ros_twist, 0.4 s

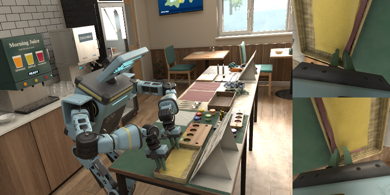R 539 -235 29, 22 0 -98, 98 1 22, 15. L 540 -32 30, 22 0 -98, -98 1 -22, 15. Base. Camera 1000 -1123 769, -46 82 -33, 88 45 -12

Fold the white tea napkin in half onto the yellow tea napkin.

right_twist: {linear: {x: -0.001, y: 0.000, z: 0.029}, angular: {x: 0.00, y: 0.00, z: 0.00}}
right_gripper: {position: 0.015}
left_twist: {linear: {x: -0.003, y: 0.002, z: 0.027}, angular: {x: 0.00, y: 0.00, z: 0.00}}
left_gripper: {position: 0.015}
cmd_vel: {linear: {x: 0.000, y: 0.000}, angular: {z: 0.000}}
